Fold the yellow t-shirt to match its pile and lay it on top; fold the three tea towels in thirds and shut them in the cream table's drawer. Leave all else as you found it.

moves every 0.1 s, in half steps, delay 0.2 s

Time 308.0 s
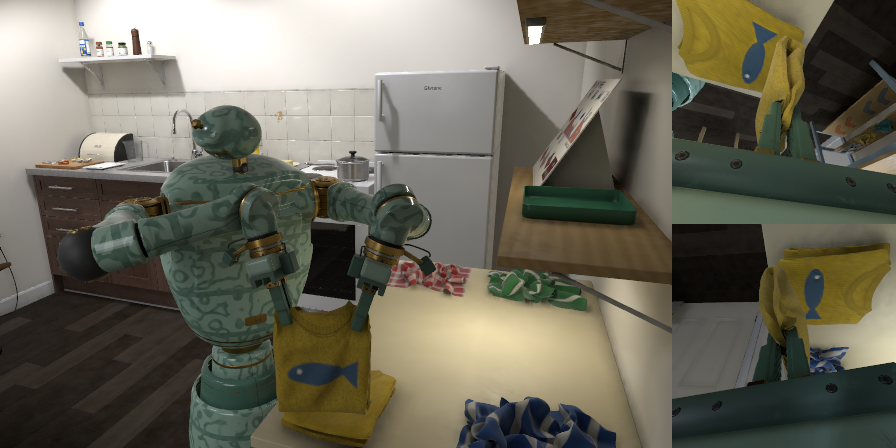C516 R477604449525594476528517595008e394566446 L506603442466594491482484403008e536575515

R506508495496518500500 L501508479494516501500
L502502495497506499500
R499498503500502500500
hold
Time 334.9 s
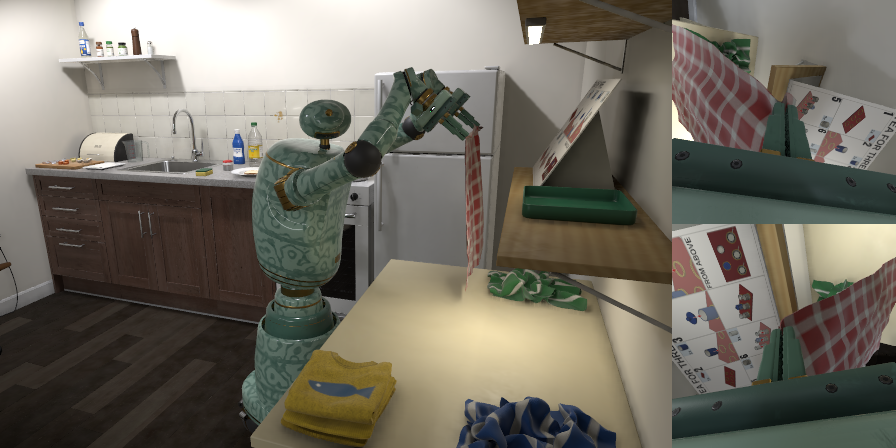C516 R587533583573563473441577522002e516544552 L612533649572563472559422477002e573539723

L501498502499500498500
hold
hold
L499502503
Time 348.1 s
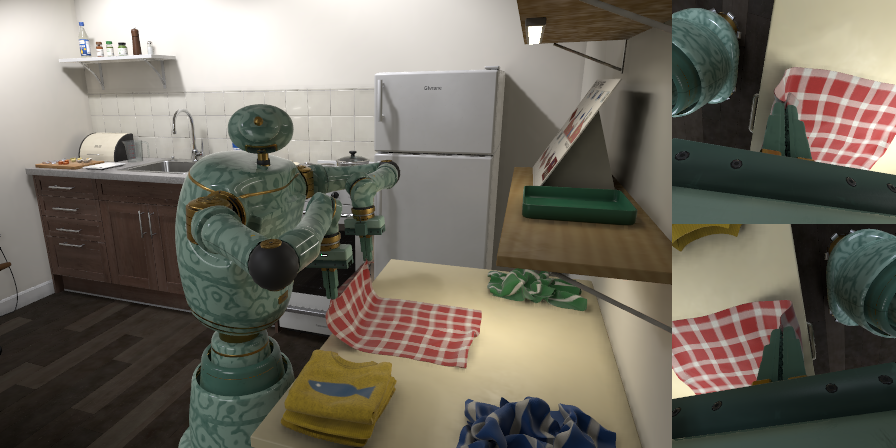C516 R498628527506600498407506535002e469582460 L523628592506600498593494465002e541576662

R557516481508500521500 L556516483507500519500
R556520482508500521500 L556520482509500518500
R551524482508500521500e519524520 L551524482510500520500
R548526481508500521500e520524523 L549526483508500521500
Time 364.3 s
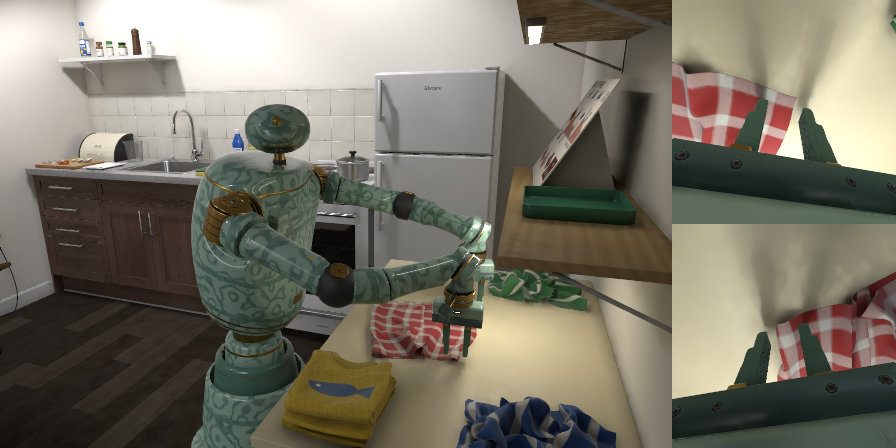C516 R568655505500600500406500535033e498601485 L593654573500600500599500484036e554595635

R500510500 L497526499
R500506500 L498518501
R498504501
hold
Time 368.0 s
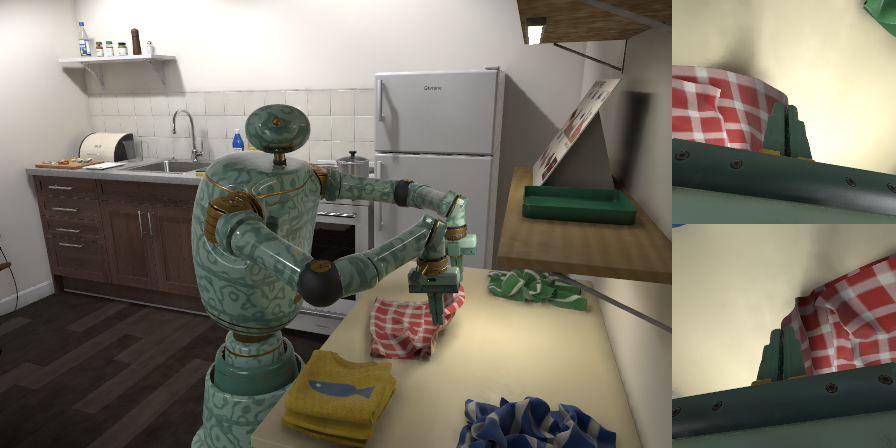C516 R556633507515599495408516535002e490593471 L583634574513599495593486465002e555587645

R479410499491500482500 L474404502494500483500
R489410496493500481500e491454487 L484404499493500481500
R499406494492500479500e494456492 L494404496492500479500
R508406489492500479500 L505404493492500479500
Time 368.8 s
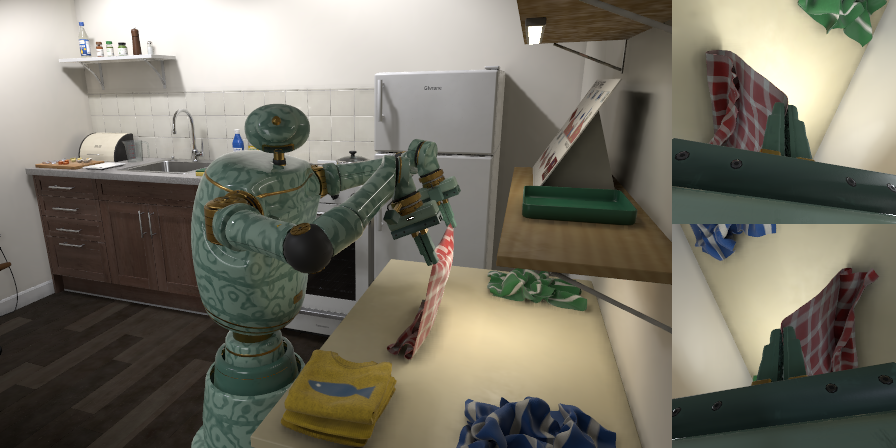C516 R554592505543589484417546531002e485570464 L579591573542589484584455468002e554563651

R523412489492500479500e508470512 L523408489492500479500
R526414489493500481500 L526410489492500479500
R526418489493500481500 L526414489492500479500
R529416490493500481500 L528414489493500481500
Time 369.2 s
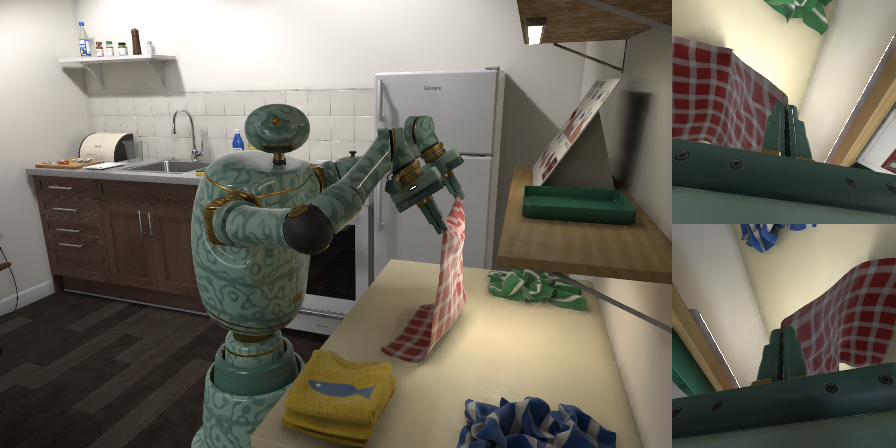C516 R559573503555581479424559528002e486563466 L584571570554582479576442471002e552555649

R531416490494500483500 L531414490494500483500
R536418487495500485500 L534414488494500483500
R538426486495500485500 L537422489495498485500
R538438486496500487500 L539432485495498485500
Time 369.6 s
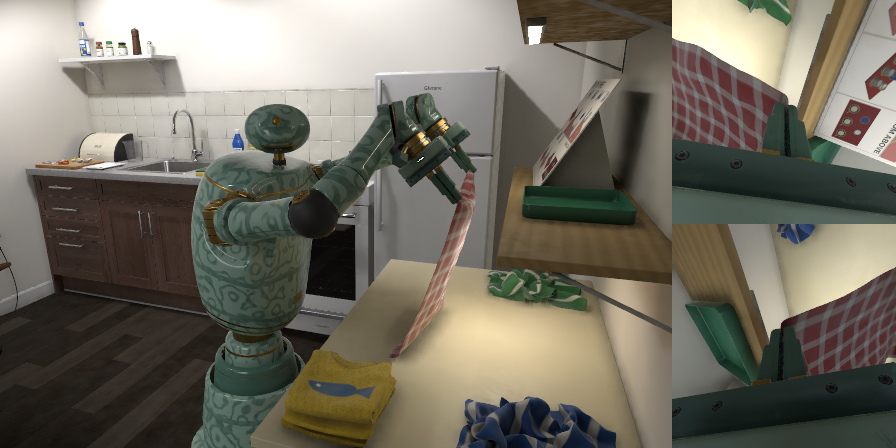C516 R565556500564573476431568526002e489556470 L590553568563574476569432474002e551549645

R536450487496500487500e520500523 L539446485496500487500
R538466486496500487500 L538462486496500487500
R536480487497500488500 L539476488496500487500
R536490487496500491500 L536490487497500490500
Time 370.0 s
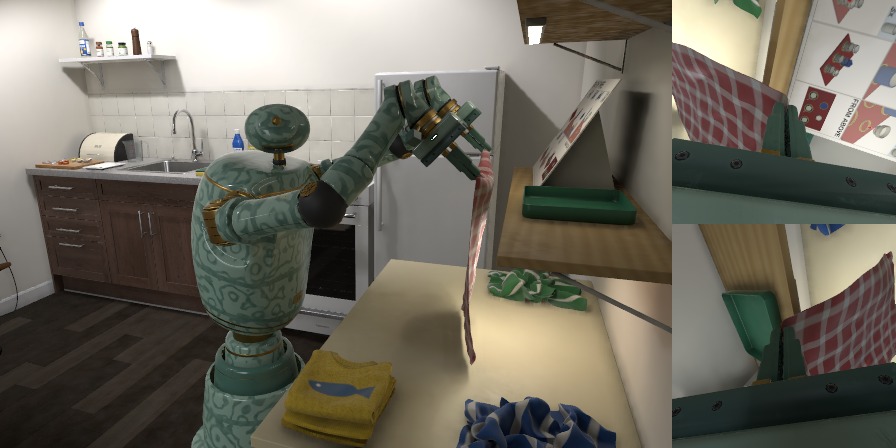C516 R574545497570567474438575523002e493555475 L599542565569567474563426477002e550546638

R536498487496500493500 L536498487498500492500
R532502489497500495500 L534502488
R527504491499500494500 L529502490497500495500
R515502495 L515502495
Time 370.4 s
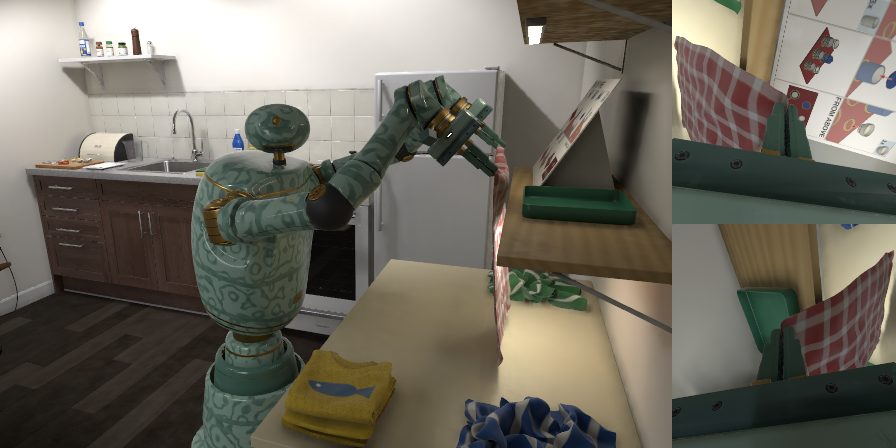C516 R581544494573563473441578522002e496557478 L607541562573563473559422478002e551548634

R504500498499500498500 L504500498
hold
hold
R498498501
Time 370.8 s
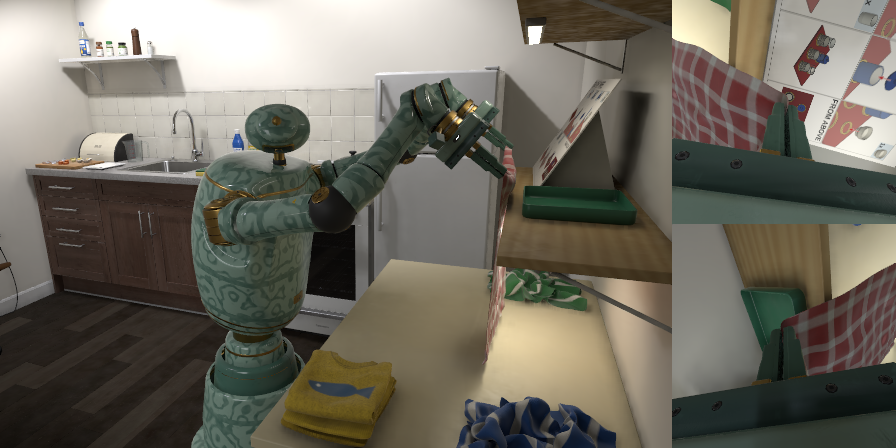C516 R583545493574561472442579522002e497558479 L609541561574562472558421479002e552549633

hold
L496498502
hold
hold
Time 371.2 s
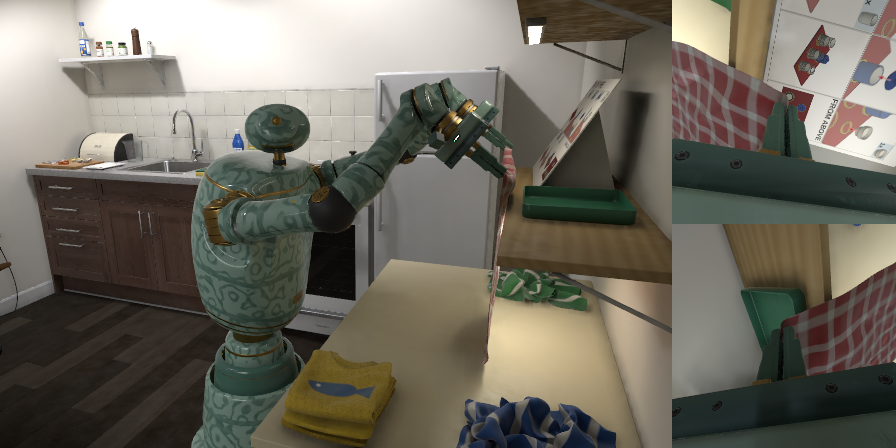C516 R583545493574562472442579522002e497558479 L609541561574562472558421479002e552549633

hold
hold
hold
hold
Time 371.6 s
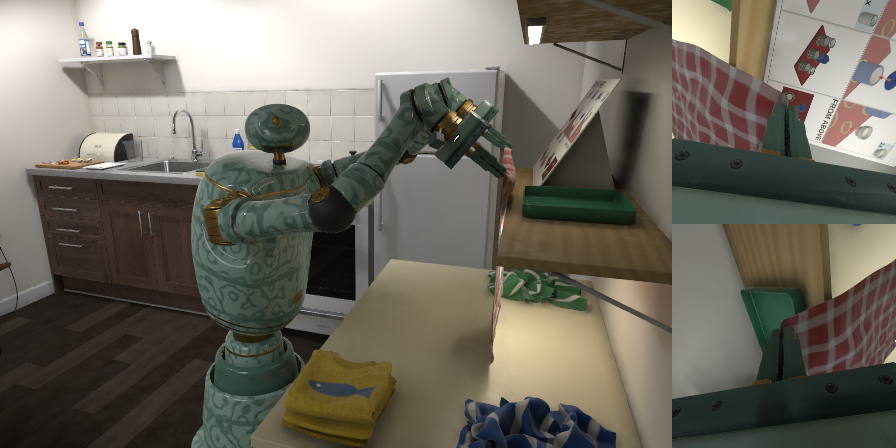C516 R583545493574562472442579522002e497558479 L609541561574562472558421479002e552549634

hold
hold
hold
hold
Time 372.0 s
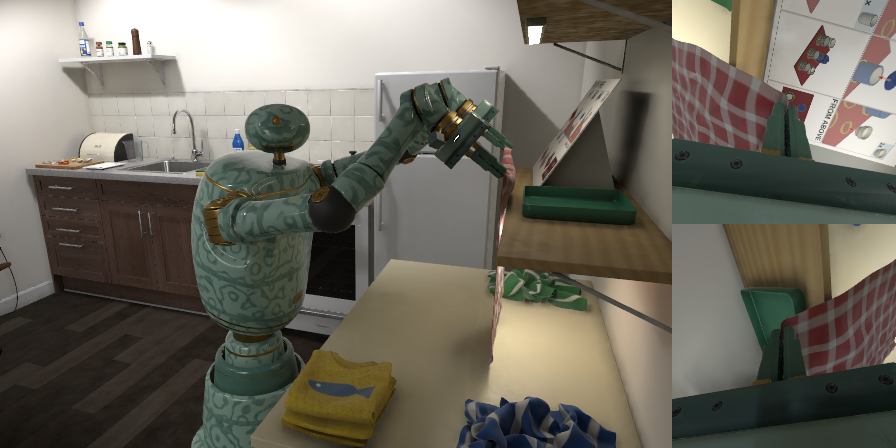C516 R583545493574562472442579522002e497558479 L609541561574562472558421479002e552549634

hold
hold
hold
R483522506501500502500 L482520504501500502500
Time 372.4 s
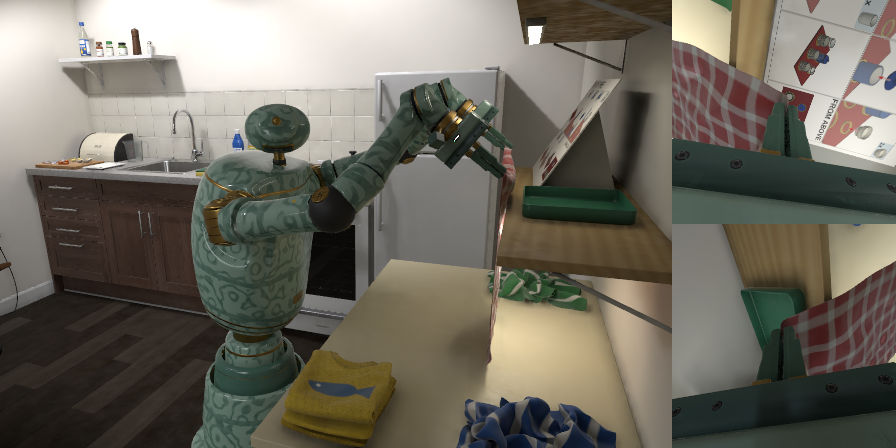C516 R583545493574562472442579522002e497558479 L609541561574562472558421479002e552549634

R468542511503500505500 L465542510503500505500
R454544516503500510500 L455544517504500507500
R447532519503500512500 L449534518503500512500
R442524522503502512500 L442526522504500513500
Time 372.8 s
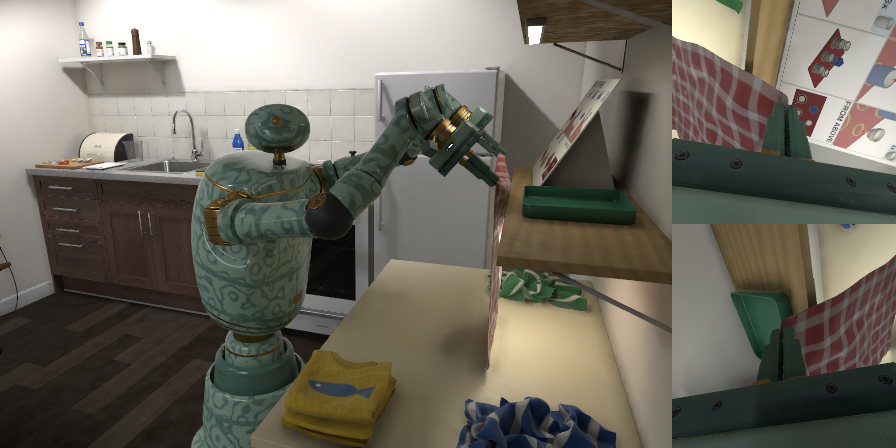C516 R578551495572564473440577523002e494561475 L603548563572564473560423478002e552551638

R437522522504500513500 L437522522504500513500
R437524522504500513500 L438524524504500513500
R441528520505500515500 L442528522505500515500
R445534520507500519500 L445536520507500519500
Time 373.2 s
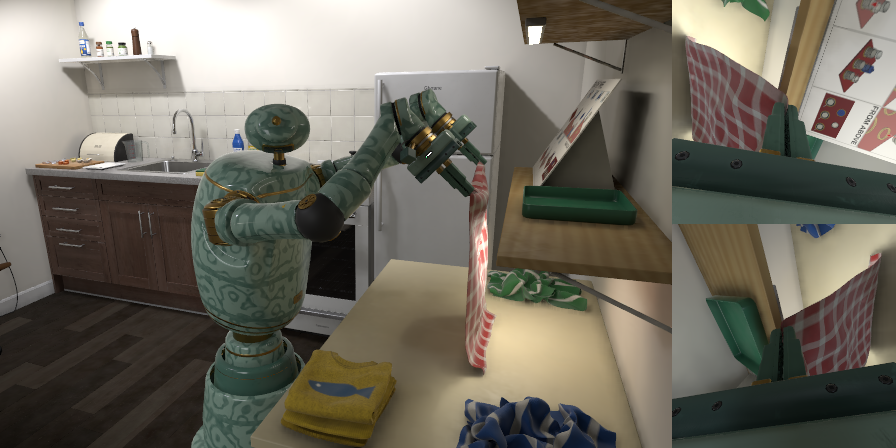C516 R566557500566571475434571525002e489559470 L591553567566570475566429475002e552550645

R449540518509500522500 L449542518507500523500
R451546517508500525500 L451546517508500525500
R452548517508500525500 L452550517510500524500
R452548517509500522500 L452548517509500522500
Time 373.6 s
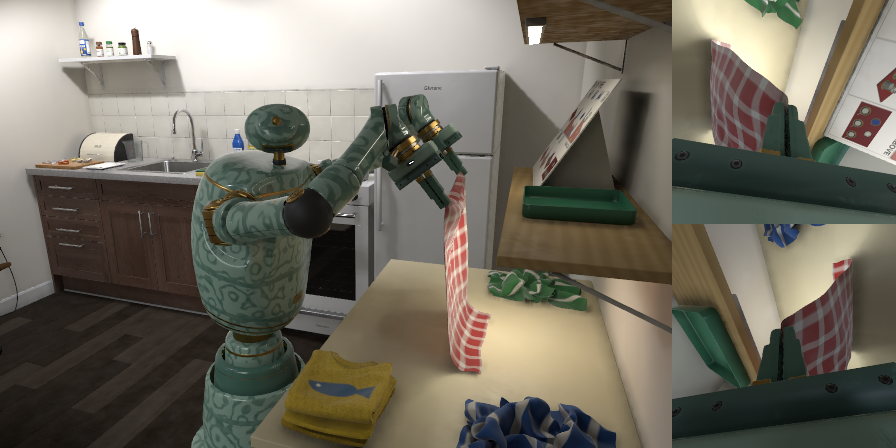C516 R555565504555581479424559528002e485556466 L580562572555580479575441472002e550548649

R451546517507500519500 L451544517507500519500
R449542518506500517500e488504488 L451542517506500517500
R449542518506500517500e490508489 L449544518506500517500
R451544517506500517500 L451544517506500517500
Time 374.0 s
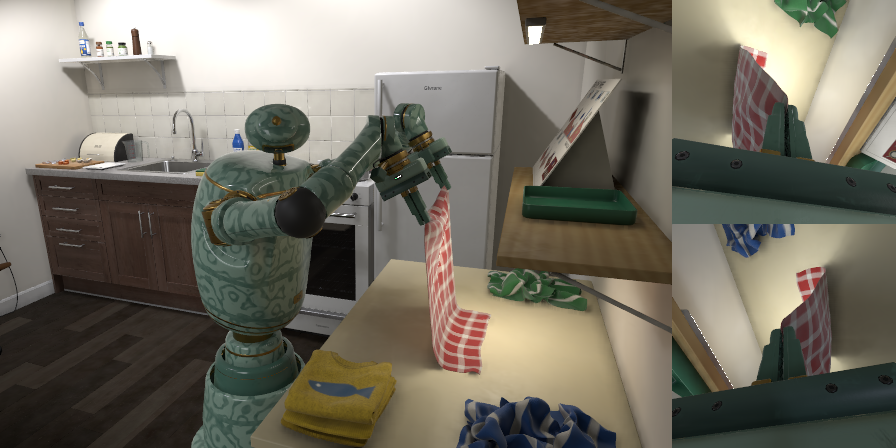C516 R545575508544588484417547531002e482556464 L570572575544588483583453469002e550548653

R451542517506500517500 L452542517506500517500
R449542518506500517500 L451542517507500519500
R449544518507500519500 L449544518507500519500
R451544517508500521500 L451546517508500521500
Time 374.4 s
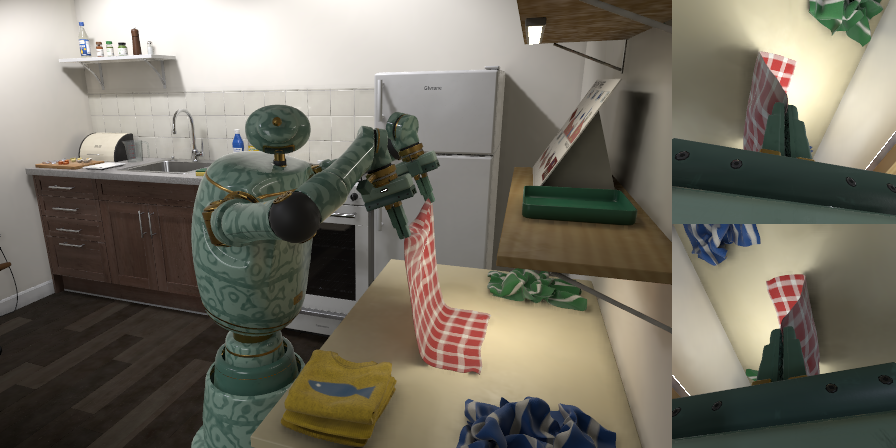C516 R535585512533594488412535533002e479558462 L560581579533594488588465467002e549549656

R452544517508502521500 L452546517506500522500
R452544517507500519500 L451546517505500520500
R453544518507500519500 L452544517507500519500
R453544518507500519500 L452544517507500519500e506524504
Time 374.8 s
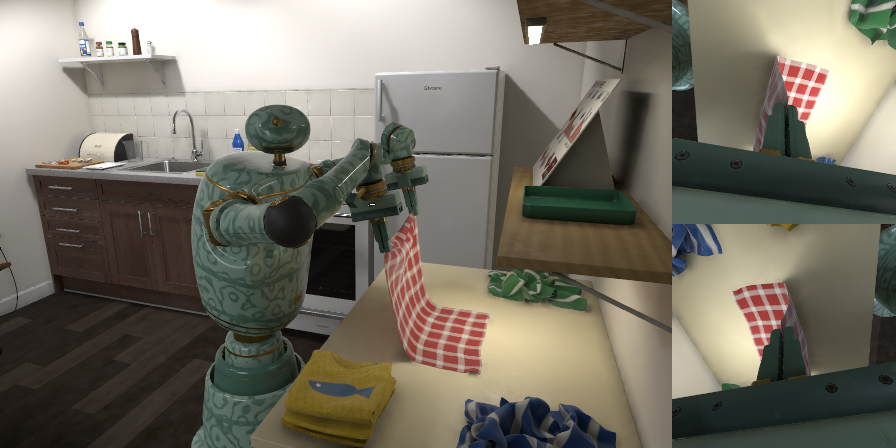C516 R525595516520598493409521535002e477560460 L550592583519598492592479466002e549552658

R452546517506500517500e500528496 L454546516506500517500
R452546517506500517500 L452546517506500517500
R454544516506500517500 L454544516506500517500
R454544516506500517500 L454544516506500517500
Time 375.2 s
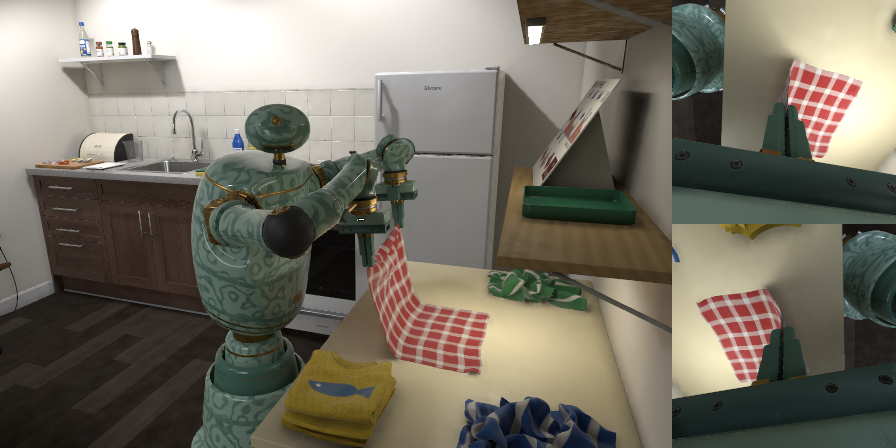C516 R515605519507600498407508535002e477565459 L540601587507600497593492465002e551557659

R455546517506500517500 L455546517506500517500
R457546517506500517500 L455546517506500517500
R456546515506500517500 L457546517506500517500
R456546515506500517500 L456546515506500517500
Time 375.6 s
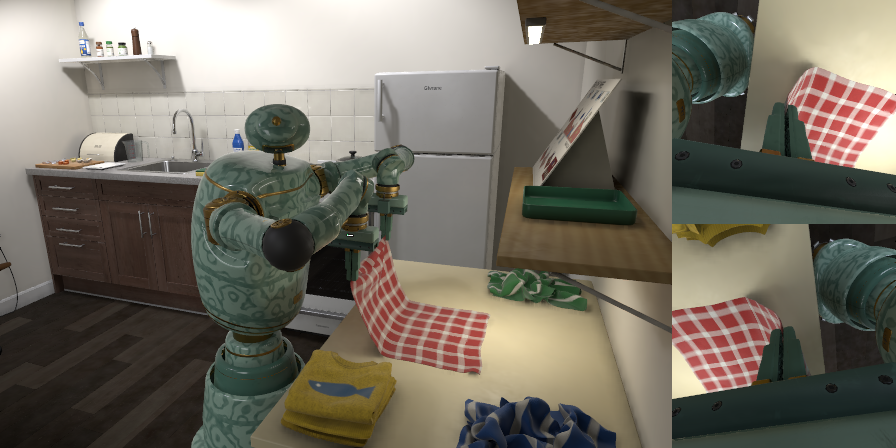C516 R506615523495600502407495535002e477571458 L531611590495600502594505465002e552562659

R459542516506500517500 L458544514506500517500
R474526511 L473528509
R491508504502500504500
hold
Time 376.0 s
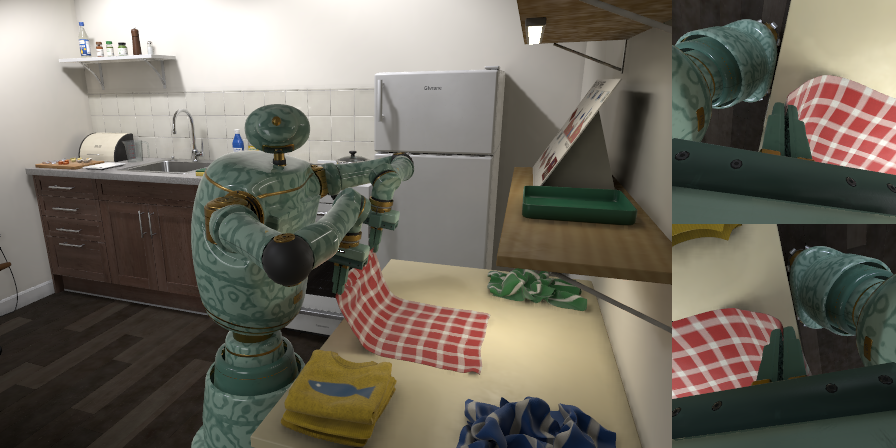C516 R498623526484599506408483535002e476577457 L524620593485599506592516465002e553568659

L500498500501500502500
hold
hold
hold
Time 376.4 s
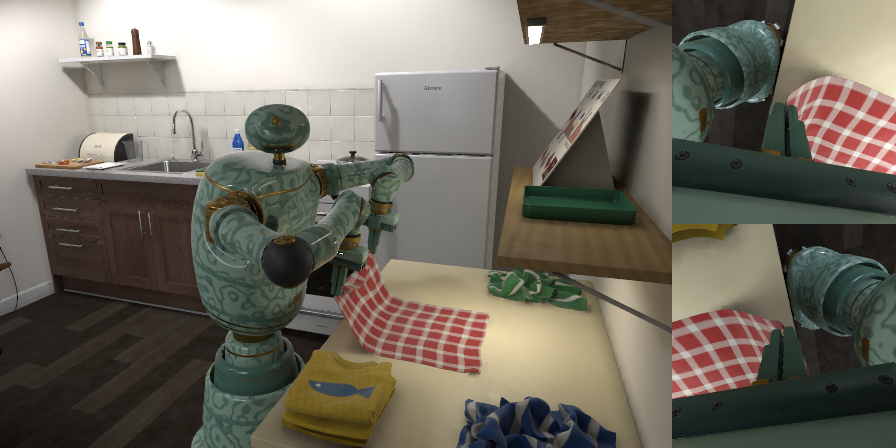C516 R498623526484599506408483535002e476577457 L523620593484599506592517466002e553568659

hold
R501522497501500502500 L502524499499500503500
R503544496503500505500 L505546497501500506500
R509546496502500508500e499544503 L513548496504500507500
R517534494502500508500 L521534492504500507500
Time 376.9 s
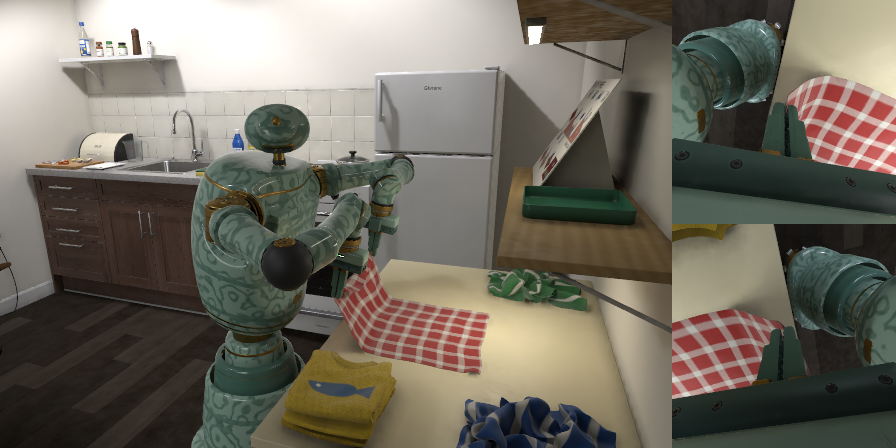C516 R498627525483598507408482535002e476578457 L524623593483598506592518465002e553569659

R529522490504500509500 L534522488503500510500
R541514484505500511500 L548514483504500513500
R547512482504500513500 L554514483504500513500
R548512483505500515500 L551516482506500513500
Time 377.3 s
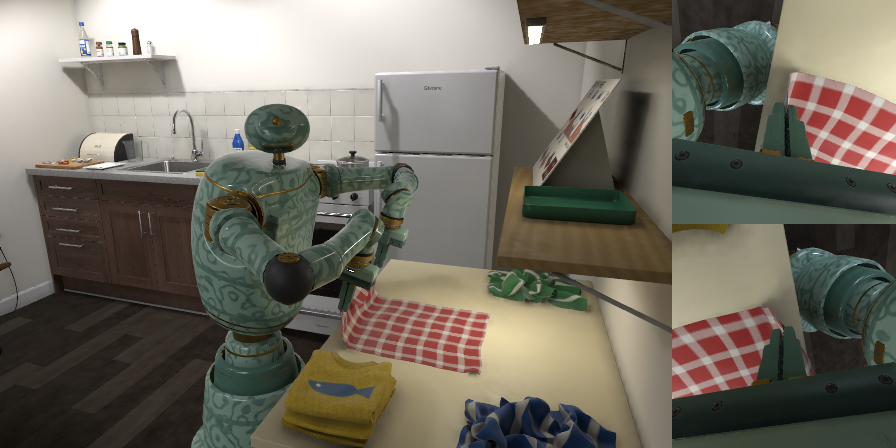C516 R505634523475596510410473534002e477586458 L531630590474596509590528466002e554576657

R546514484505500515500 L549520483507500514500
R544518485504500513500 L548522483505500515500
R541522484504500513500 L544526485504500513500
R538524486506500513500 L539526488504500513500
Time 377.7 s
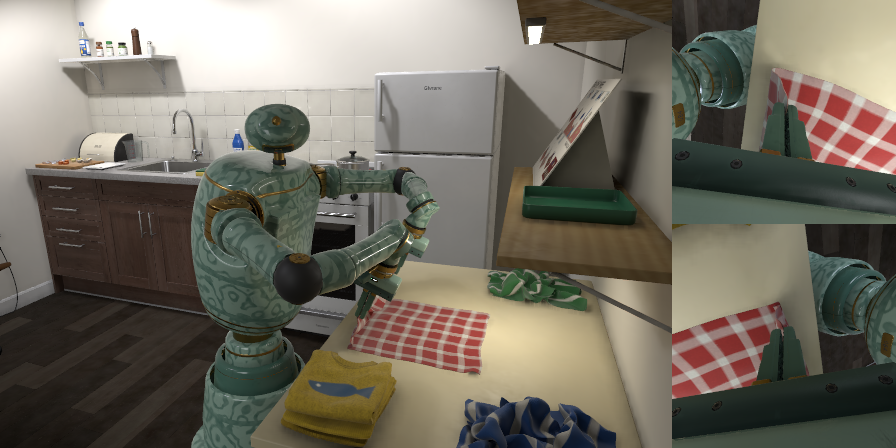C516 R513636520465593513413463533002e480587461 L541634586464592513587538467002e555578652

R534526488506500513500 L537530489506500513500
R532528489504500513500 L534532488506500513500
R531528490504500513500 L531534490503500512500
R526530489503500512500 L527534491503500512500
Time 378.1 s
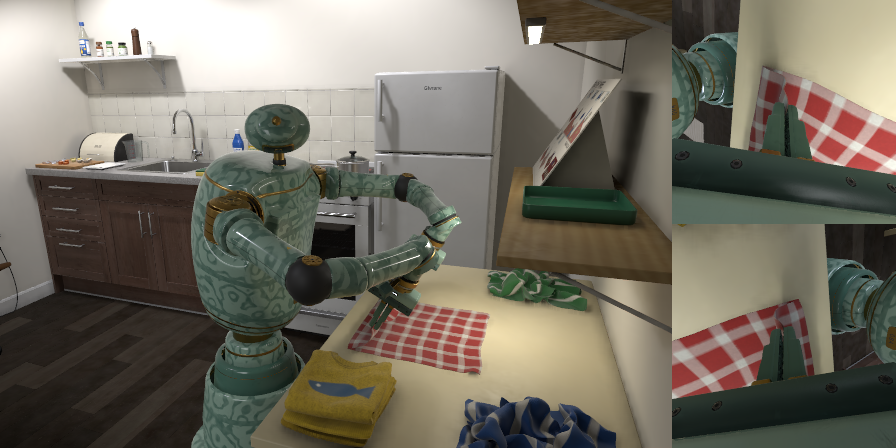C516 R522643516454587517418451531002e487590467 L550641583454587518581549469002e556583642

R521528492503500512500 L523532493504500509500
R517526494504500509500 L519530493504500509500
R513524496504500507500 L515528495504500507500
R512524497502500508500 L512524497504500507500
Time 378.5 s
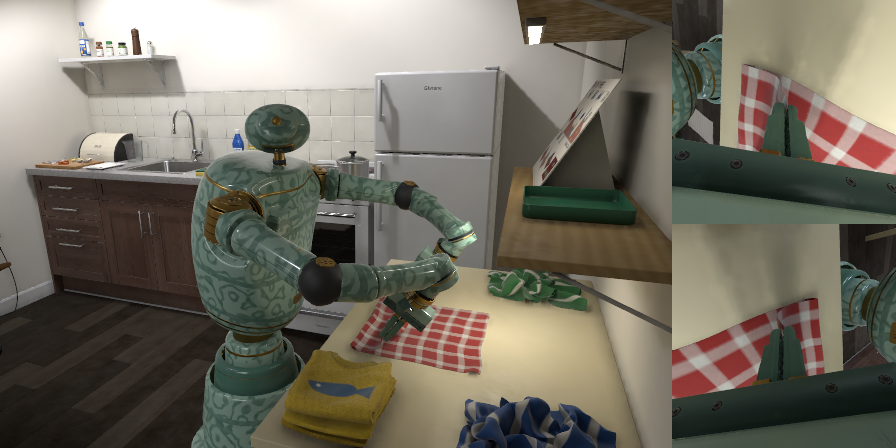C516 R527649514447582520423443529002e491594473 L555648581447582520577557471002e555588635

R508520498501500506500 L507520496503500505500
R505516497502500504500 L507516496503500505500
R502508499501500502500 L504508498
hold
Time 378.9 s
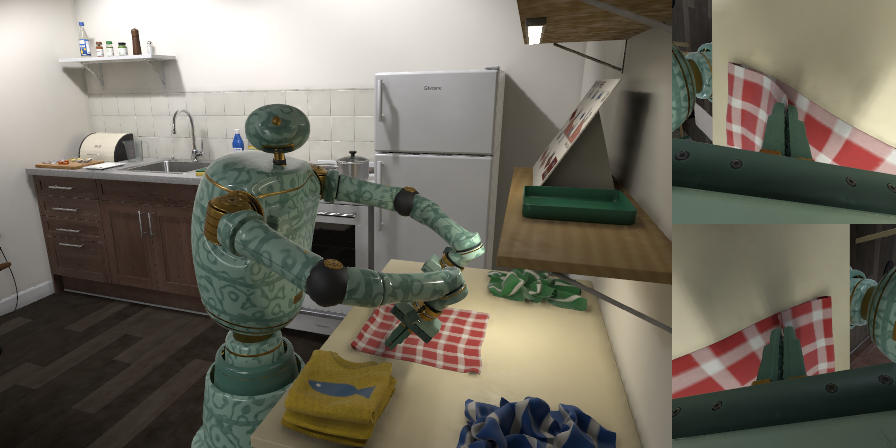C516 R529653514443579522426439528002e494596477 L558653580443579522574561472002e554591629

hold
hold
hold
R501496497 L501496502
R502492495 L504492503
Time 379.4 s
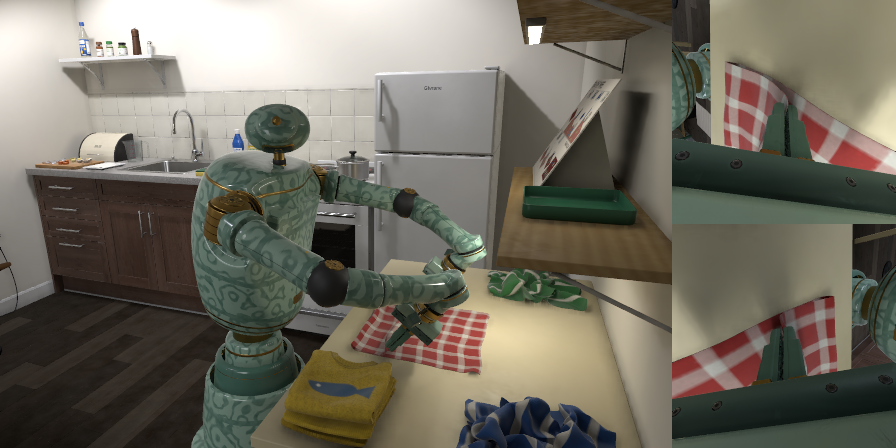C516 R529654514443579522426439528002e494596477 L558653580443579522574561472002e554592629

R502490495 L504490505
R500490496 L504492503
L501494502
hold
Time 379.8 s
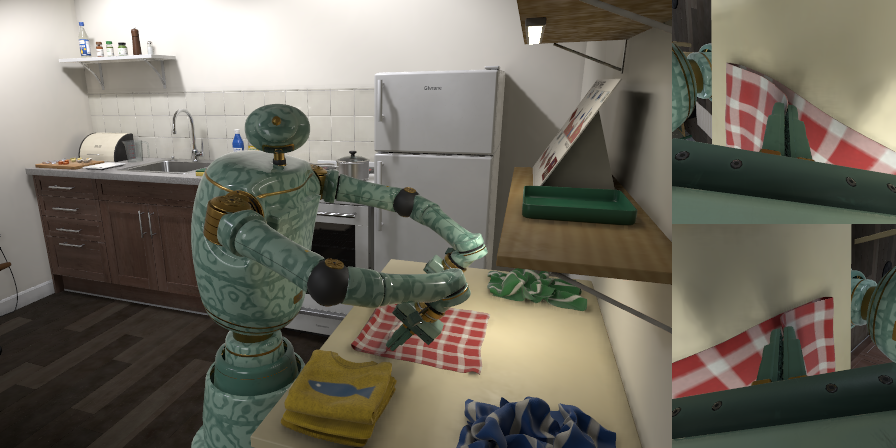C516 R530652513443579522426439528002e494595477 L559652580443579522574561472002e554591629

hold
hold
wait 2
R507496496497500495514 L508496498497500495514
R517496494497500488528 L517496494494500487528
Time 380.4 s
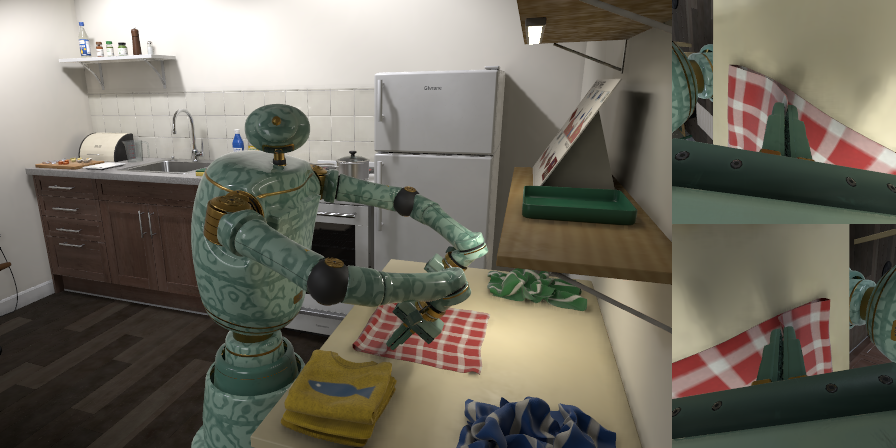C516 R530652512443579522426439528002e494595477 L559652580443579522574561472002e554590629

R529498490492500479500 L527498491492500479500
R538500486491500473504e492510493 L532500489491502473504
R548500481489500468500 L542500486489500468500
R560500477487500464500 L551500482487500464500
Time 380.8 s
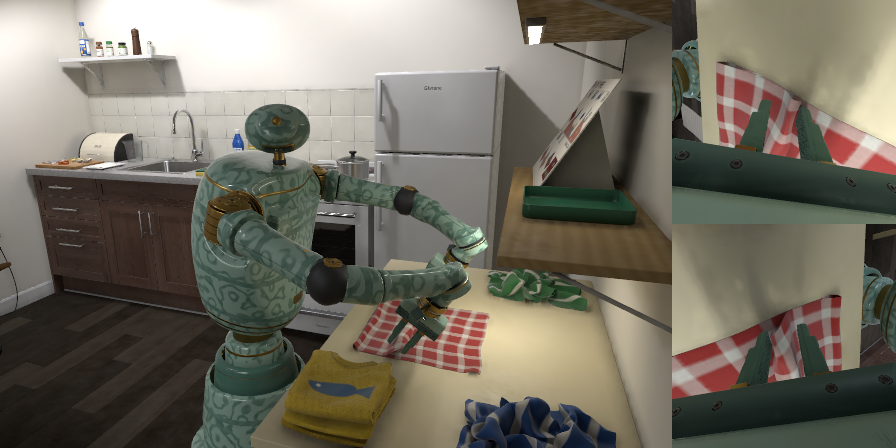C516 R535652511452586518420448530034e494595476 L563651579451586518580552470034e555590630

R572494474487500464500 L559494475487500464500
R576490469488500466500 L565488473488502466500
R568486471489500472500 L562484472489502472500
R558486474492500479503 L556484473492500479500
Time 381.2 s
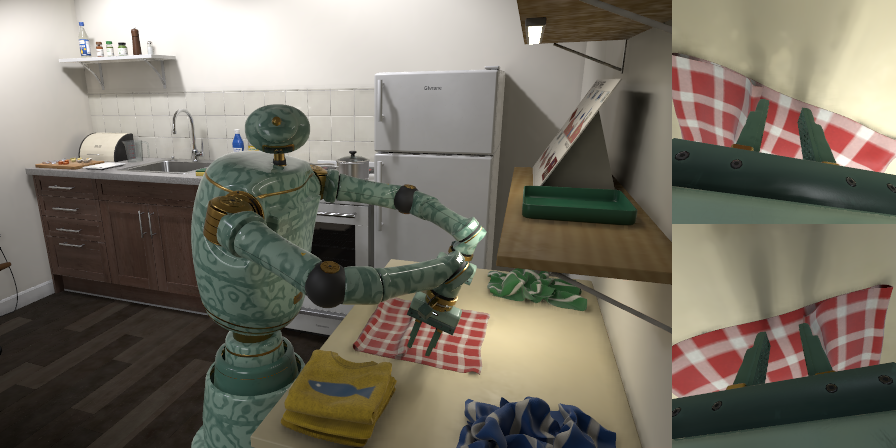C516 R550651504477597509409475534034e494596477 L576650573477597509591524466034e555589632

R556486477493500481500 L553484472494500483500
R557486476494500483500 L555484471494500483500
R554484478494500483500 L551486473494500483500
R550484480495500485500 L549486476495500485500
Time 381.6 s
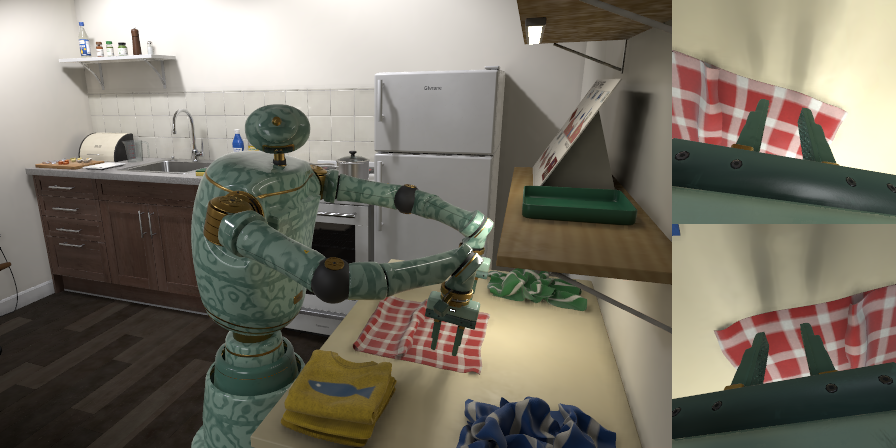C516 R563648499490599504407489536037e497595480 L588647567490599503593510465034e555588627

R542488482496498487500 L540488481496500487500
R531492487496500491500 L528492484497500490500
R517494494497500495500 L515496490
hold
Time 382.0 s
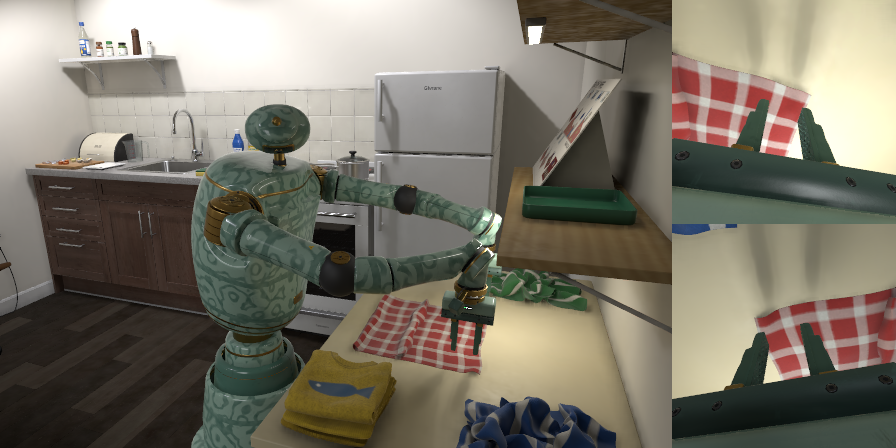C516 R571646495499600500406499535037e500593484 L597645563499600500594501465034e554587621

L500498500
hold
R498502501 L500500500
R502512499 L500512500
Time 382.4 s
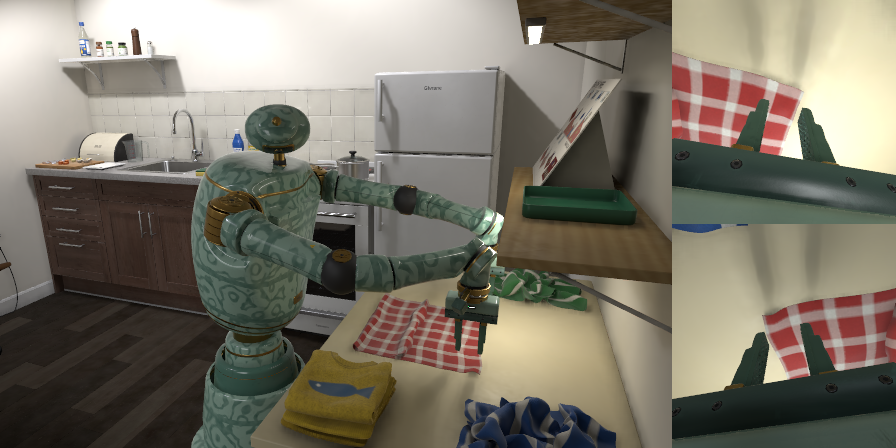C516 R572646494500600500406500535037e500593484 L598645562500600500594500465034e554587620

R506526499 L501526497
R506534499 L505534496
R506534499 L504536494
R508532498 L504532494499500498500
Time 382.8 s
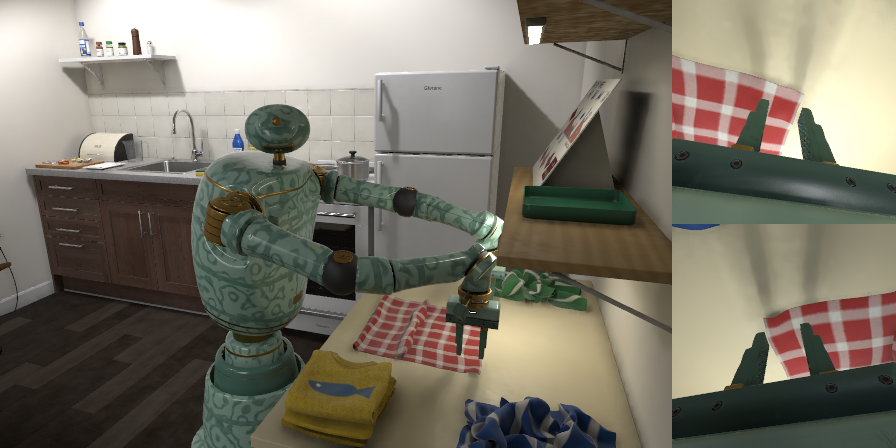C516 R573651494499600500406499535037e501595487 L598650562500600500594500465034e553589618

R506530499499500498500 L503530496
R504524500 L504524498
R504518498 L501518497
R502508499
